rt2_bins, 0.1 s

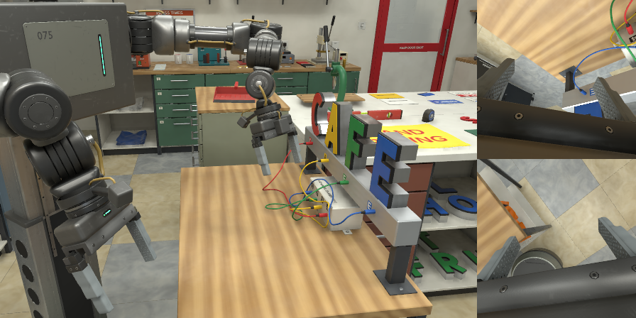R 558 -258 253, 39 10 -91, 26 -97 0, 110. L 558 258 254, 39 -11 -91, 26 97 0, 110. Base. Camera 950 -560 637, -50 78 -38, 84 54 0

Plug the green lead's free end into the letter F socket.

1 128 128 128 128 128 128 0 128 128 128 128 128 128 0 128 128 128
